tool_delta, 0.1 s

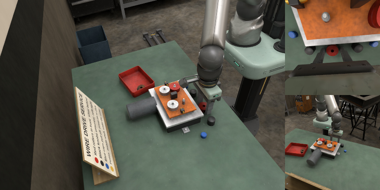R 162 630 533, 0 100 0, -30 0 95, 52. Camera 648, -8 71 70, 99 12 0

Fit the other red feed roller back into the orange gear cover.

R500500502
